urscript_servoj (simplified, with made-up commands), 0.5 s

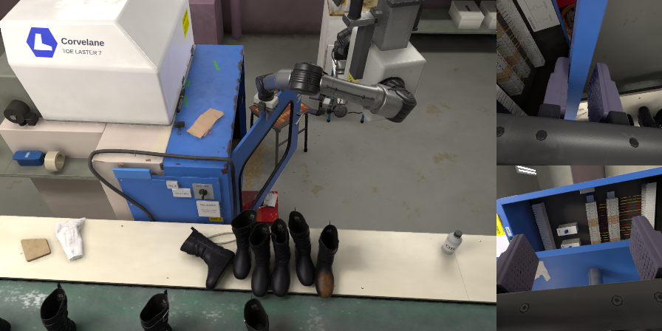R joints -27 51 -62 95 -79 -104 53, 116 -430 767, 82 -57 0, 0 0 -100, 94. L joints 115 -3 -128 94 -62 52 -51, 465 -72 1049, 1 -1 -100, -76 65 -1, 22. Torso joints 414. Base. Camera 778 1254 2217, -11 -66 -74, -98 19 -2
right: servoj([-0.4717, 0.8952, -1.0764, 1.6666, -1.3733, -1.8170, 0.9201])
right: rq_move(0)
left: servoj([1.9987, -0.0577, -2.2371, 1.6446, -1.0899, 0.9051, -0.8971])
left: rq_move(195)
set_torso([0.414])
set_base([0.000, 0.000, 0.0000])

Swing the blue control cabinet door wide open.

right: servoj([-0.6031, 0.9045, -0.9550, 1.6347, -1.4173, -1.7815, 1.0001])
left: servoj([2.1008, 0.1098, -2.2952, 2.0438, -1.2846, 0.7896, -1.0062])
left: rq_move(196)
set_base([0.000, 0.000, 0.0002])
